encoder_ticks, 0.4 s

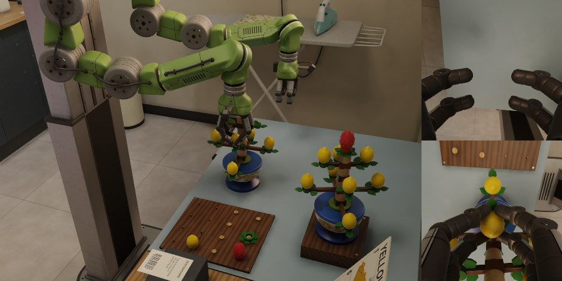R joints -18 -18 76 48 129 137 -38, 476 -70 207, 0 0 -100, -100 -8 0, 4, tips 19 -8 146, 18 11 145, -18 12 146, -18 -10 146. L joints 11 -5 69 36 137 123 -139, 533 287 170, 0 0 -100, 8 -100 0, 42, tips 18 29 131, 18 -29 131, -18 -29 131, -18 29 131. Torso joints 834. Base. Camera 886 -1132 899, -36 77 -52, 92 39 -5
1846,1847,2918,2597,3510,3603,1614,4,19,-8,146,18,11,145,-18,12,146,-18,-10,146,2175,1989,2827,2457,3611,3447,466,42,18,29,131,18,-29,131,-18,-29,131,-18,29,131,834,0,0,2048

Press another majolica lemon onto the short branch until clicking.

1845,1844,2931,2594,3501,3615,1606,0,18,-5,145,18,7,144,-18,7,144,-18,-7,145,2176,1988,2828,2458,3612,3447,466,42,18,28,131,18,-29,131,-18,-29,131,-18,29,131,834,0,0,2048
